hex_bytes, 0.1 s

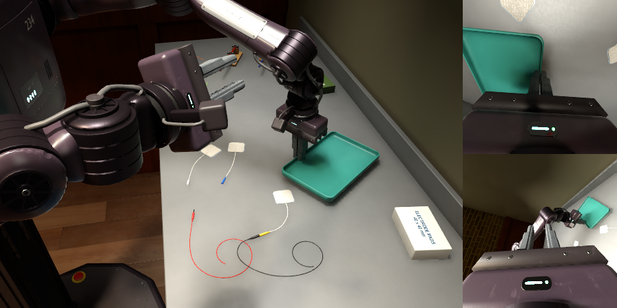R -7 243 469, 57 10 82, 28 91 -31, 24. L 151 601 746, 6 100 6, -71 0 70, 2. Camera 636, -1 63 78, 100 2 0

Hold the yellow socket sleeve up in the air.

8008007FA800800800C9280180683880780280AFFF
